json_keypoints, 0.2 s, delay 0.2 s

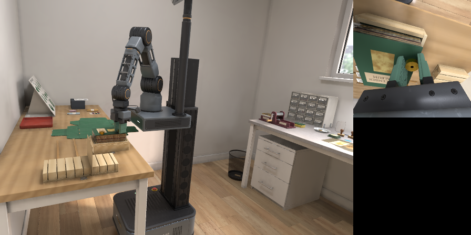R 319 244 107, 0 0 -100, -42 91 0, 24. Base. Camera 613 1355 460, -47 -85 -23, -88 47 8
{"arm": {"points": [318.0, 243.9, 226.6, 327.7, 224.5, 106.6, 309.4, 264.2, 106.6]}, "base": [0.0, 0.0, 0.000]}

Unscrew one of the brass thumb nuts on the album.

{"arm": {"points": [318.4, 244.2, 227.4, 333.1, 219.0, 107.3, 304.1, 270.1, 107.4]}}
